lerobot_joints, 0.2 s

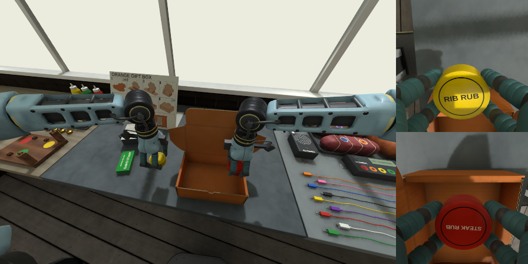R joints 119 33 -116 113 -70 74 72, 409 -97 124, -1 -1 -100, -100 1 1, 41, tips 19 -27 130, 19 31 131, -19 28 131, -19 -24 131. L joints 119 53 -114 121 -76 81 61, 402 183 134, 0 1 -100, 100 -5 0, 38, tips 19 27 130, 19 -28 131, -19 -28 131, -19 27 131. Torso joints 678. Base. Head 6 43. Camera 136 10 533, 73 7 -68, 10 -99 0
{"right_j1.pos": 118.9, "right_j2.pos": 33.3, "right_j3.pos": -115.6, "right_j4.pos": 112.9, "right_j5.pos": -70.3, "right_j6.pos": 74.2, "right_j7.pos": 71.9, "right_grip.pos": 37, "right_thumb_x.pos": 18.8, "right_thumb_y.pos": -27.1, "right_thumb_z.pos": 130.5, "right_index_x.pos": 18.6, "right_index_y.pos": 30.6, "right_index_z.pos": 130.9, "right_middle_x.pos": -18.6, "right_middle_y.pos": 27.9, "right_middle_z.pos": 131.0, "right_ring_x.pos": -18.6, "right_ring_y.pos": -24.4, "right_ring_z.pos": 130.8, "left_j1.pos": 118.6, "left_j2.pos": 52.8, "left_j3.pos": -113.7, "left_j4.pos": 121.0, "left_j5.pos": -75.9, "left_j6.pos": 81.5, "left_j7.pos": 60.9, "left_grip.pos": 34, "left_thumb_x.pos": 18.8, "left_thumb_y.pos": 26.5, "left_thumb_z.pos": 130.4, "left_index_x.pos": 18.6, "left_index_y.pos": -28.0, "left_index_z.pos": 130.8, "left_middle_x.pos": -18.6, "left_middle_y.pos": -28.0, "left_middle_z.pos": 130.8, "left_ring_x.pos": -18.6, "left_ring_y.pos": 27.0, "left_ring_z.pos": 130.7, "t1.pos": 677.5, "forward.pos": 0.0, "left.pos": 0.0, "turn_left.pos": 0.0, "pan.pos": 5.7, "tilt.pos": 42.9}

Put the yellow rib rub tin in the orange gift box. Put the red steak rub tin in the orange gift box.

{"right_j1.pos": 114.1, "right_j2.pos": 29.7, "right_j3.pos": -118.1, "right_j4.pos": 111.8, "right_j5.pos": -75.2, "right_j6.pos": 68.7, "right_j7.pos": 75.5, "right_grip.pos": 24, "right_thumb_x.pos": 18.4, "right_thumb_y.pos": -17.6, "right_thumb_z.pos": 128.4, "right_index_x.pos": 18.6, "right_index_y.pos": 14.2, "right_index_z.pos": 127.1, "right_middle_x.pos": -18.6, "right_middle_y.pos": 12.7, "right_middle_z.pos": 127.2, "right_ring_x.pos": -18.6, "right_ring_y.pos": -9.6, "right_ring_z.pos": 126.5, "left_j1.pos": 117.1, "left_j2.pos": 45.7, "left_j3.pos": -111.7, "left_j4.pos": 118.6, "left_j5.pos": -74.6, "left_j6.pos": 79.5, "left_j7.pos": 66.1, "left_grip.pos": 21, "left_thumb_x.pos": 18.5, "left_thumb_y.pos": 15.9, "left_thumb_z.pos": 128.1, "left_index_x.pos": 18.6, "left_index_y.pos": -10.7, "left_index_z.pos": 126.2, "left_middle_x.pos": -18.6, "left_middle_y.pos": -10.7, "left_middle_z.pos": 126.2, "left_ring_x.pos": -18.6, "left_ring_y.pos": 11.5, "left_ring_z.pos": 126.4, "t1.pos": 677.5, "forward.pos": 0.0, "left.pos": 0.0, "turn_left.pos": 0.0, "pan.pos": 5.7, "tilt.pos": 42.9}
